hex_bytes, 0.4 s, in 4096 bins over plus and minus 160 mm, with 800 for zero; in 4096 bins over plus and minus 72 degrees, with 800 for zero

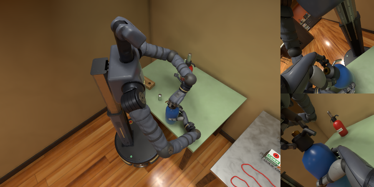R 147 1071 615, -89 17 43, 42 -8 90, 95, tips 16 -8 124, 20 106 124, 4 97 126, -12 97 122, -28 93 108. L 145 946 609, -1 100 -1, 81 1 58, 41, tips 21 -12 125, 25 -69 126, 6 -66 125, -10 -42 56, -22 -42 51. Base. Camera 1933, -7 79 61, 100 9 0

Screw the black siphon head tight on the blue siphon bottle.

8008008008008008002E07F68108017FE7F77FF8057ED7FD7FC7EF80B80580D7F98068007FF802804995BD17C28007FE8008008008008008008057EA7F6800800800800800800
